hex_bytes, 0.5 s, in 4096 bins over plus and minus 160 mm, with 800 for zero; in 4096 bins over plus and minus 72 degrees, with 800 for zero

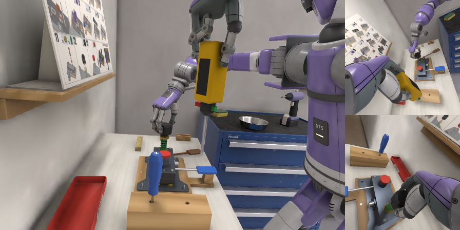R -6 245 720, 0 100 0, -68 0 -73, 44, tips 14 16 124, 24 75 125, 6 75 125, -10 42 57. L 72 -4 400, 1 100 -2, 56 -2 -83, 35, tips 17 -19 124, 25 -70 126, 7 -69 125, -10 -43 56. Base. Camera 403, 2 26 96, 100 -9 0

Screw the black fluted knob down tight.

7F780A8007FA808DA9B2F80080080080080080080080080080080C7F9800800800800800800CA1800800800800800800800800800800800800800800800
